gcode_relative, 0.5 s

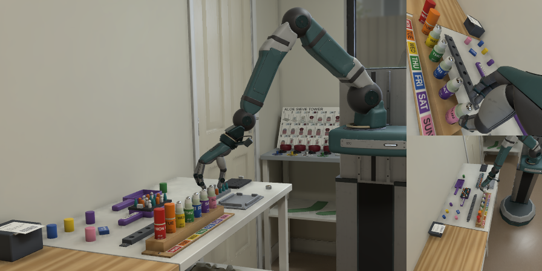R 412 -403 110, 1 -2 -100, 64 -77 3, 36, tips 15 22 125, 21 72 126, 4 72 126. Base. Camera 1925 463 487, -86 -50 -12, -50 86 -4

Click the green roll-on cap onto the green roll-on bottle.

G91 G1 X-43.5 Y-63.8 Z17.3 A0.0 B0.0 C-7.8 S37.0
